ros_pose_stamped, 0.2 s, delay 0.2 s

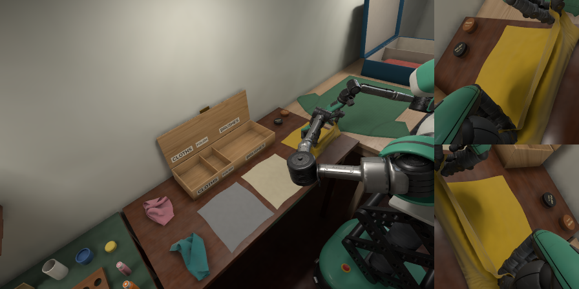R 479 -196 887, -22 -13 -97, 82 51 -26, 0, tips 13 41 124, 17 51 126, 4 48 125, -12 47 122, -28 76 109. L 463 6 879, -24 13 -96, -83 48 28, 0, tips 15 -39 125, 18 -50 125, 4 -47 126, -13 -47 122, -28 -48 109. Base. Camera 17 835 1692, 66 -39 -65, -61 -78 -15
right_pose: {position: {x: 0.4795, y: -0.1956, z: 0.8871}, orientation: {x: -0.484, y: -0.866, z: 0.112, w: 0.064}}
right_gripper: {position: 0.0000}
right_thumb: {thumb_x: 0.0131, thumb_y: 0.0407, thumb_z: 0.1236}
right_index: {index_x: 0.0173, index_y: 0.0513, index_z: 0.1256}
right_middle: {middle_x: 0.0039, middle_y: 0.0485, middle_z: 0.1252}
right_ring: {ring_x: -0.0123, ring_y: 0.0466, ring_z: 0.1220}
right_little: {little_x: -0.0276, little_y: 0.0759, little_z: 0.1092}
left_pose: {position: {x: 0.4628, y: 0.0059, z: 0.8791}, orientation: {x: 0.496, y: -0.857, z: -0.119, w: 0.072}}
left_gripper: {position: 0.0000}
left_thumb: {thumb_x: 0.0146, thumb_y: -0.0386, thumb_z: 0.1248}
left_index: {index_x: 0.0182, index_y: -0.0497, index_z: 0.1252}
left_middle: {middle_x: 0.0036, middle_y: -0.0474, middle_z: 0.1256}
left_ring: {ring_x: -0.0127, ring_y: -0.0470, ring_z: 0.1221}
left_little: {little_x: -0.0280, little_y: -0.0485, little_z: 0.1094}
base: {forward: 0.0000, left: 0.0000, turn_left: 0.000}

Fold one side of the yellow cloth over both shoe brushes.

right_pose: {position: {x: 0.4962, y: -0.1953, z: 0.8688}, orientation: {x: -0.504, y: -0.838, z: 0.179, w: 0.107}}
right_thumb: {thumb_x: 0.0173, thumb_y: 0.0605, thumb_z: 0.1154}
right_index: {index_x: 0.0196, index_y: 0.0355, index_z: 0.1193}
right_middle: {middle_x: 0.0044, middle_y: 0.0435, middle_z: 0.1224}
right_little: {little_x: -0.0276, little_y: 0.0744, little_z: 0.1092}
left_pose: {position: {x: 0.4778, y: 0.0065, z: 0.8646}, orientation: {x: 0.515, y: -0.829, z: -0.184, w: 0.116}}
left_thumb: {thumb_x: 0.0170, thumb_y: -0.0620, thumb_z: 0.1149}
left_index: {index_x: 0.0195, index_y: -0.0358, index_z: 0.1198}
left_middle: {middle_x: 0.0046, middle_y: -0.0406, middle_z: 0.1218}
left_ring: {ring_x: -0.0126, ring_y: -0.0477, ring_z: 0.1220}
left_little: {little_x: -0.0279, little_y: -0.0485, little_z: 0.1094}
base: {forward: 0.0000, left: -0.0001, turn_left: 0.000}
